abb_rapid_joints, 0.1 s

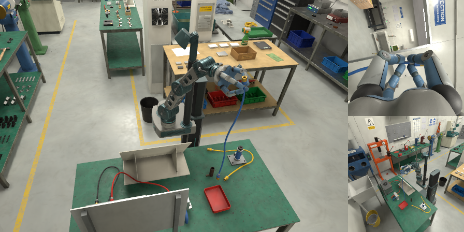R joints -83 -40 16 30 22 35 39, -114 667 755, -25 96 12, 81 14 57, 15, tips 0 -16 155, 17 0 156, 0 17 156, -15 0 154. Torso joints 567. Base. Camera 347 1364 1271, -19 -73 -66, -98 22 4
MoveAbsJ [-83.1,-39.6,15.7,29.8,22.1,35.1,39.4], vmax, fine, tool0;
g_MoveTo 14.6;
Set_thumb [0.0,-16.3,155.1];
Set_index [17.5,0.0,155.7];
Set_middle [0.0,17.3,155.7];
Set_ring [-14.9,0.0,154.4];
Set_torso [567.4];
Set_base [0.0,0.0,0.0];

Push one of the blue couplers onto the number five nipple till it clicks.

MoveAbsJ [-83.4,-39.4,15.7,29.8,22.2,35.1,39.2], vmax, fine, tool0;
g_MoveTo 0.5;
Set_thumb [0.0,-7.3,150.2];
Set_index [-0.9,0.0,145.8];
Set_middle [0.0,-0.9,145.7];
Set_ring [0.2,0.0,146.1];
Set_base [2.2,0.0,0.0];
